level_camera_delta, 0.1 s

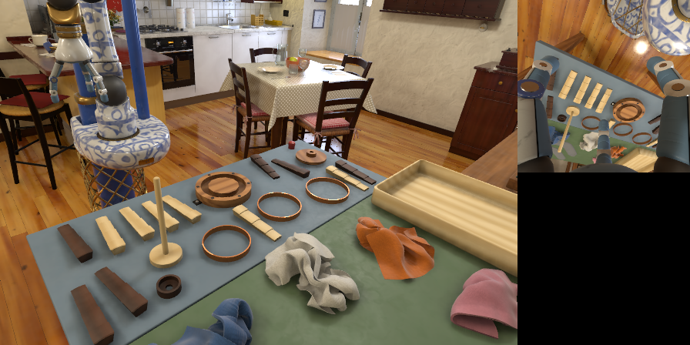R -489 280 928, 0 100 0, 78 0 62, 127, tips 0 -70 150, 59 34 150, -65 38 148. Base. Camera 598, 2 49 87, 100 -4 0

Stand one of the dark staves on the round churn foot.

R500500500500500500470t500520503i481489502m506496500
